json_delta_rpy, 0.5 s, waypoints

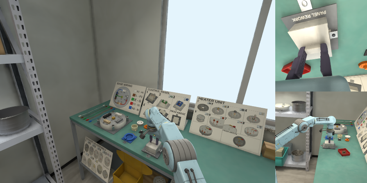R 713 252 911, 1 0 -100, 38 92 0, 31. Base. Camera 31 204 1473, 93 20 -31, 21 -98 0

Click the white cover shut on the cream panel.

{"arm": {"position": {"x": -0.5, "y": -0.8, "z": -10.3}, "rotation": {"roll": 0.0, "pitch": 0.1, "yaw": 0.0}, "grip": 0.00}}
